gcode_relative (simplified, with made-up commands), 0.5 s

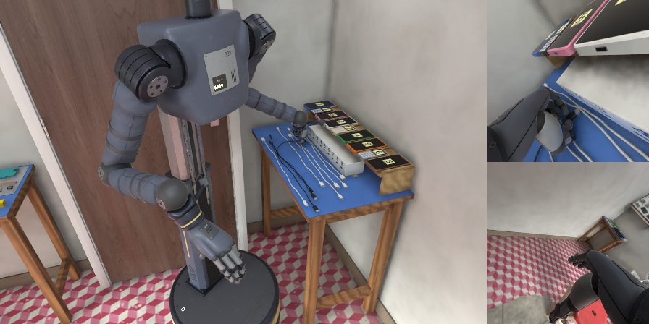R 340 -301 179, 0 0 -100, 99 17 0, 96, tips 15 -12 123, 21 106 124, 4 106 125, -13 107 122, -28 104 102. L 44 622 3, -4 8 -100, 45 -89 -9, 3, tips 17 -34 106, 18 -60 108, 6 -43 74, -10 -40 66, -21 -39 59. Base. Camera 752 -673 830, -55 64 -54, 78 62 -5

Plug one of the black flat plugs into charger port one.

T2 G91 G1 X-3.0 Y4.1 Z-5.6 A0.0 B0.0 C0.0 S2.7
